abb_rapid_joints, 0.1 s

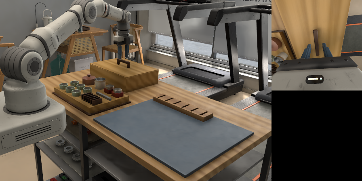R joints -20 62 42 0 76 -68, 753 257 148, 0 0 -100, 100 -3 0, 40. Torso joints 504. Base. Camera -321 -987 554, 64 68 -35, 73 -68 2
MoveAbsJ [-20.3,62.4,41.9,0.1,76.0,-67.9], vmax, fine, tool0;
g_MoveTo 40.1;
Set_torso [504.5];
Set_base [0.0,0.0,0.0];

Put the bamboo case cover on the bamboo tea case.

MoveAbsJ [-20.3,62.3,44.2,0.2,73.4,-68.0], vmax, fine, tool0;
